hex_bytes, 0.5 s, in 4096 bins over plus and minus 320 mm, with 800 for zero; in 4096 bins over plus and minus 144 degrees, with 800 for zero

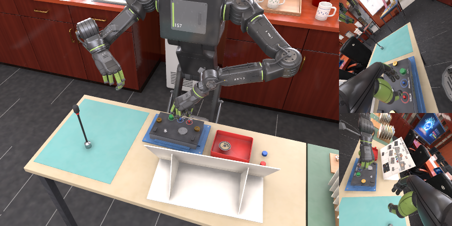R -225 705 903, 0 100 0, 66 0 -75, 31, tips 15 24 124, 24 70 125, 6 70 125, -10 40 66, -21 40 59. L 40 900 920, 0 100 0, 100 0 8, 29, tips 15 -25 125, 24 -69 125, 6 -69 125, -10 -40 66, -22 -40 59. Base. Camera 1789, -1 69 72, 100 2 0

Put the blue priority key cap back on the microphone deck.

8038047FF800800800ACB80080080080080080080080080080080080080080080064CAF08047FF802790B27800800800800800800800800800800800800805807806800800800
